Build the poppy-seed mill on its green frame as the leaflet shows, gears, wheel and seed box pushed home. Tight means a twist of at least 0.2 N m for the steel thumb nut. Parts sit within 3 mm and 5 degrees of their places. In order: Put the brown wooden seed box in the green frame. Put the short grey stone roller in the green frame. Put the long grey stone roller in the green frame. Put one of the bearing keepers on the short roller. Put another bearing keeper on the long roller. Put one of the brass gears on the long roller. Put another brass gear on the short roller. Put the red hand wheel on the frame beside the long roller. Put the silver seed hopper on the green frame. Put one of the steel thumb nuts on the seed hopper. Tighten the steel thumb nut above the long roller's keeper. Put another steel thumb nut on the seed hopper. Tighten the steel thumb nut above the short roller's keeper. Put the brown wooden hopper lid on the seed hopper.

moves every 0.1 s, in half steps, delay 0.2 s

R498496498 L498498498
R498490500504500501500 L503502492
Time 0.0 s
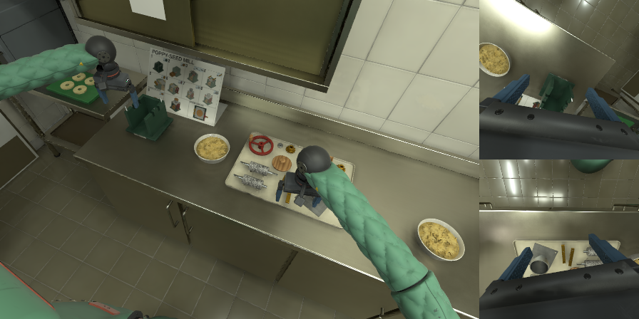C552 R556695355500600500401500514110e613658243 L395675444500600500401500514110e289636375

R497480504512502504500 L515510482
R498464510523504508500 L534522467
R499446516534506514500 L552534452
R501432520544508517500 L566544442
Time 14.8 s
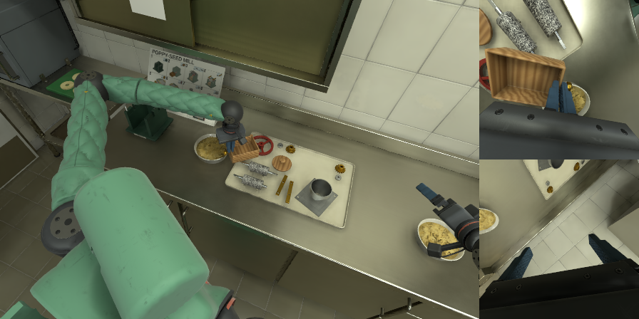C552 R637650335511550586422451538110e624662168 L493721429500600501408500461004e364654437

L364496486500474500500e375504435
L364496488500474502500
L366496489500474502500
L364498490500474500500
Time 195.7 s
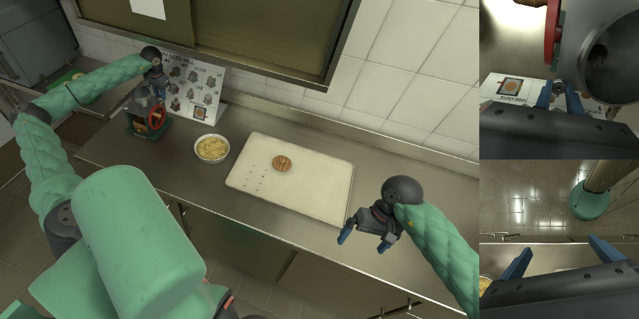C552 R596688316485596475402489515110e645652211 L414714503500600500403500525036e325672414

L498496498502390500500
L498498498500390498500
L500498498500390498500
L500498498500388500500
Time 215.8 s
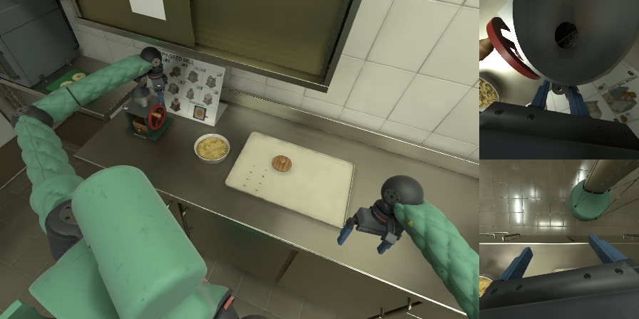C552 R596688316485596475402489515110e645652211 L414715503500600500462500592035e324673413

L500496498500528500500
L501496496500572500500
L499496496500600500500
L498496498500606500500
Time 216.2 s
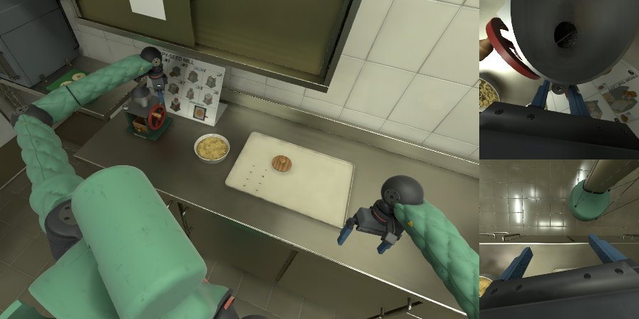C552 R596688316485596475402489515110e645652211 L414715503500600500476500597026e324673413

L498496498500610500500
L500496498500610500500
L500496500500610500500
L500496500502608500500e509498508
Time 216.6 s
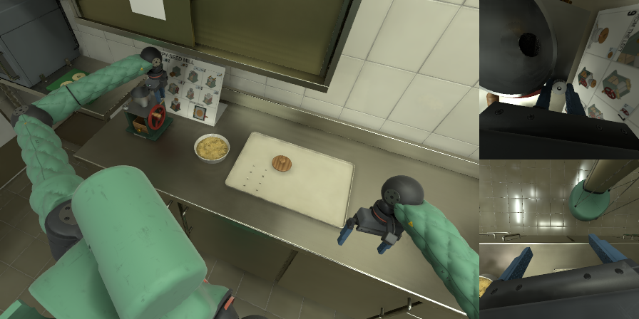C552 R596688316485596475402489515110e645652211 L414715502500600499553500585026e324673413

L500496500502610500500
L500496500502610500500
L500496500502608500500
L502496500502610500500
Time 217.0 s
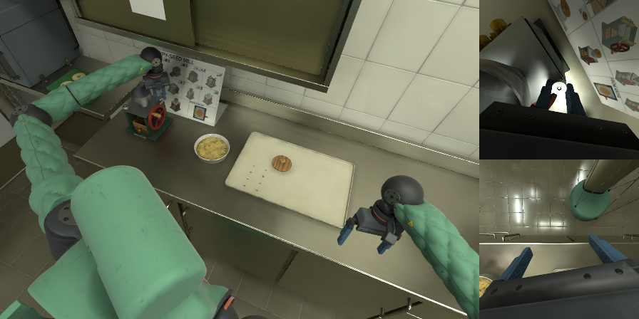C552 R596688316485596475402489515110e645652211 L414715502500600499598500521026e324673413

L502496500502608498500
L502496500500610498500e509498508
L502496500500608500500
L504496501502610498500
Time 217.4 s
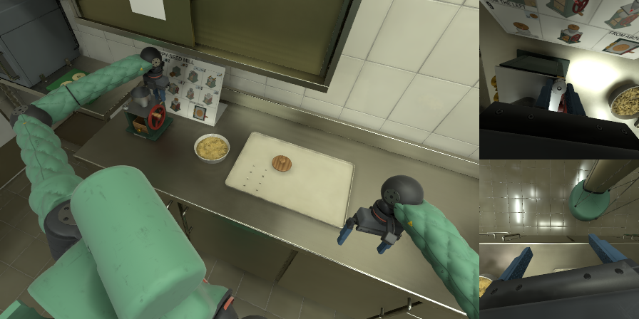C552 R596688316485596475402489515110e645652211 L413715502500600499583500444026e324672413

L504496501500608498500
L504496499500608498500
L504496499500612498500
L504496499500608498500e509500508
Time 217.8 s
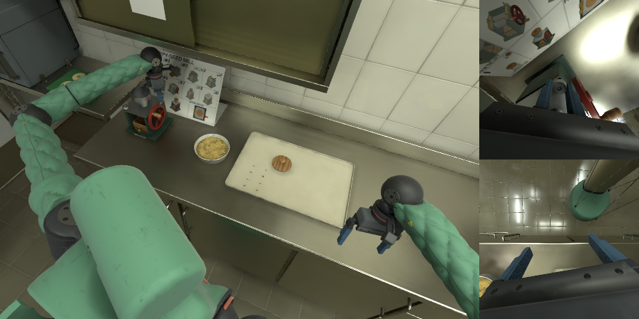C552 R596688316485596475402489515110e645652211 L413715503500600499516500401026e324672413

L505496497500608498500
L505494497500610498500
L505494497500608498500
L505494497500610498500
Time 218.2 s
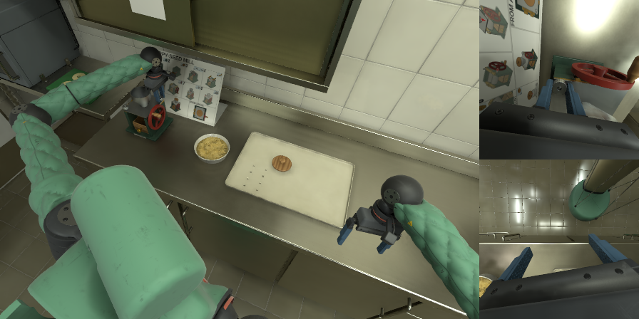C552 R596688316485596475402489515110e645652211 L413715503500600500440500420026e324672413

L505494497500608498500e509498508
L505494495500610498500
L503494494500606500500
L503494494500598500500
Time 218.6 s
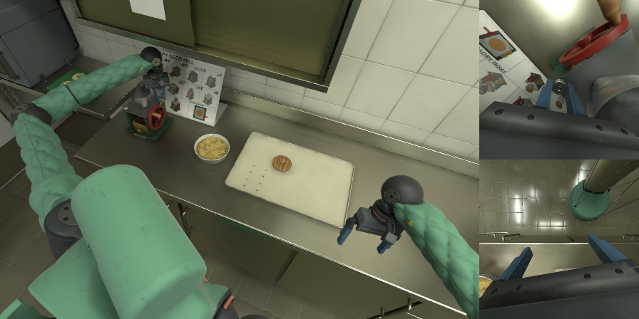C552 R596688316485596475402489515110e645652211 L413715503500600500401500489026e324671413

L503494494500582500500
L501496496500488500500
L500496498
hold
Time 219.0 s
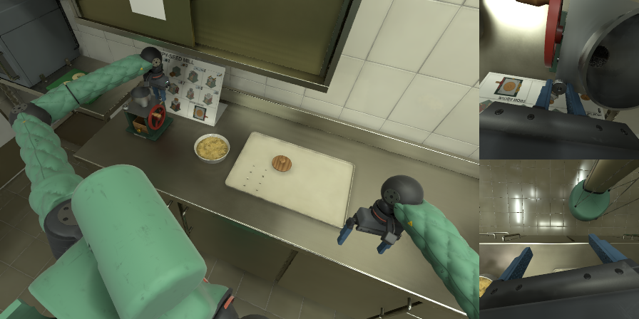C552 R596688316485596475402489515110e645652211 L413715503500600500412500547026e324671413

hold
hold
L500496498500500500510
hold
hold
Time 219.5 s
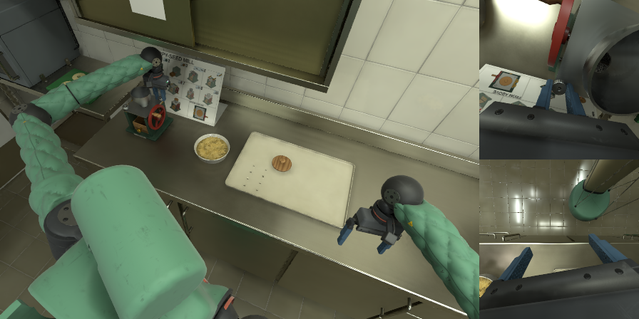C552 R596688316485596475402489515110e645652211 L413715503500600500404500530026e324671413

hold
hold
L500488498
L504480499
L512464500
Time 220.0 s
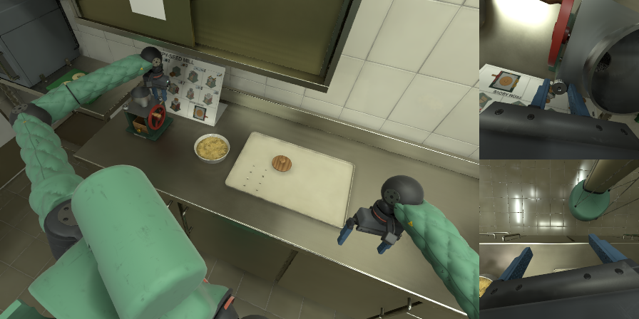C552 R596688316485596475402489515110e645652211 L414714503500600500404500529036e324671414

L520454501500498500500
L541460495500492498500
L564476482499484496511
L585500465497478493500
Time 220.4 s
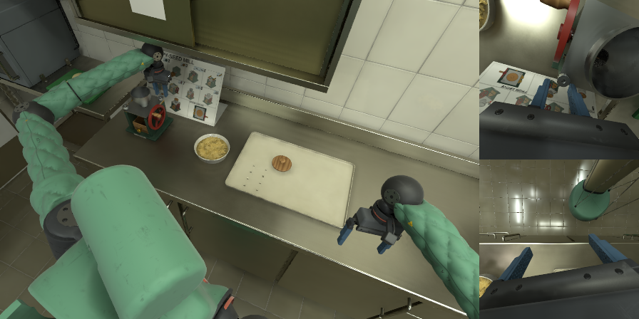C552 R596688316485596475402489515110e645652211 L418707503501600500404501527036e328671416

L598520455495472493500e542514529
L610534447495468491500
L614538445495468491500
L616542444493466491500
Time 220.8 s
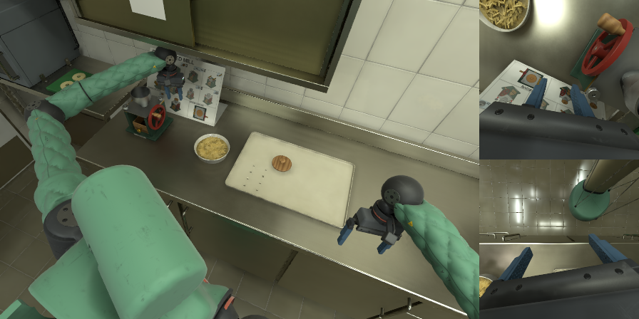C552 R597688316485596475402489515110e645652211 L438710495506600498400506508047e334673421

L618538446491466491500
L618536444491466491500
L618534444491466491500
L614530445491466491500
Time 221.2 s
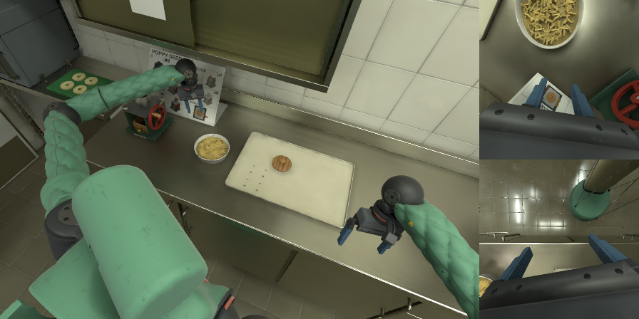C552 R597688316485596475402489515110e645652211 L464720483513599494402511482047e346680427

L616528444491466492500e576532531
L618524444489466492500
L616522446489466492500
L621522442489466492500
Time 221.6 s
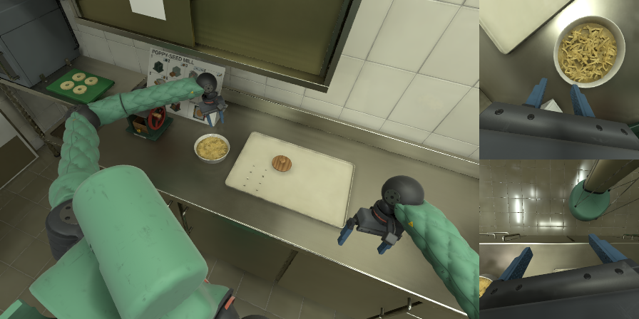C552 R597688316485596475402489515110e645652211 L489726471520598491411514457047e360687433

L621520442487466492500
L621516442487466492500
L620514444487466492500
L618510444485466492500
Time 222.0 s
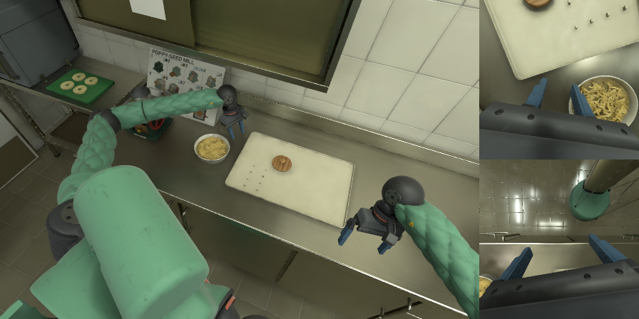C552 R597688316485596475402489515110e645652211 L515731459527596488425513435047e378695437

L619508442485466494500
L616506444485468494500
L614504445485468494500
L599504453487472494500
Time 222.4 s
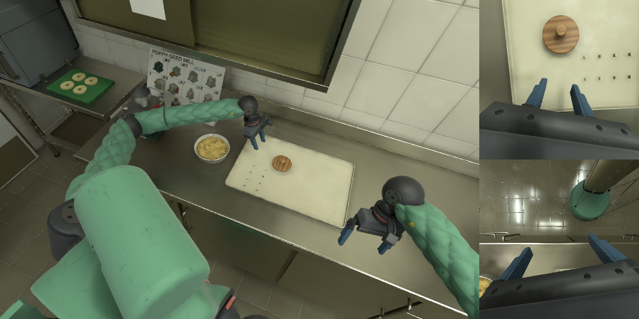C552 R597688316485596475402489515110e645652211 L541734447534593485444507417047e398701438

L579504462489478494500
L557506473492484497500
L537504482494488497500
L520502489
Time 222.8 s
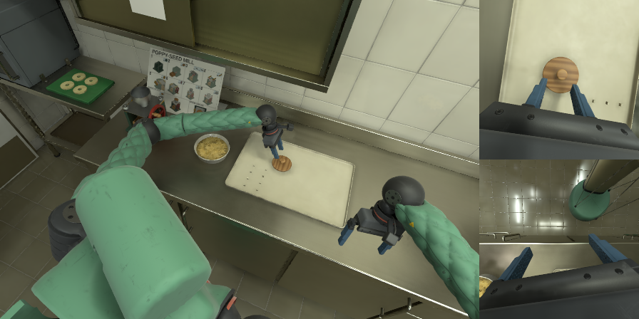C552 R597688316485596475402489515110e645652211 L559735439539591484459501409047e413706437

L505502495
hold
hold
hold
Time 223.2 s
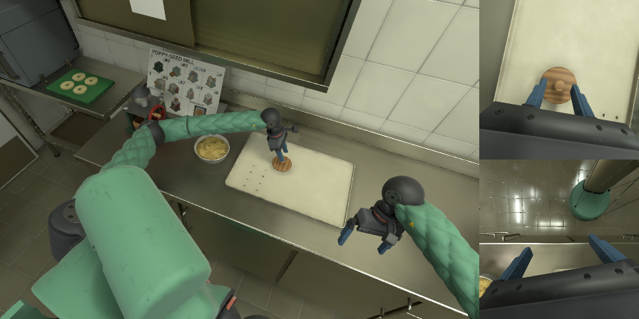C552 R597688316485596475402489515110e645652211 L562737437540590484462500408047e415707437

hold
hold
L494498501
L493498503
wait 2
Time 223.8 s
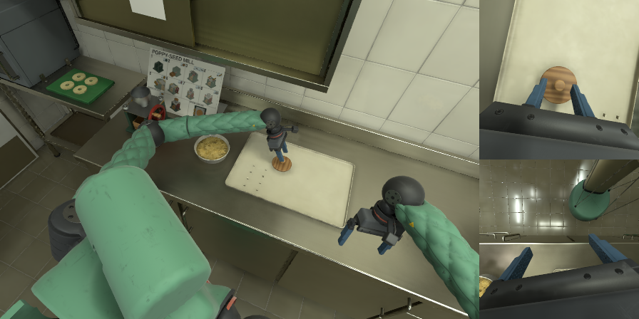C552 R597688316485596475402489515110e645652211 L562737437540590484462500408047e415707437

hold
L499508496
L501518492
L501532492
L501536494500500500500
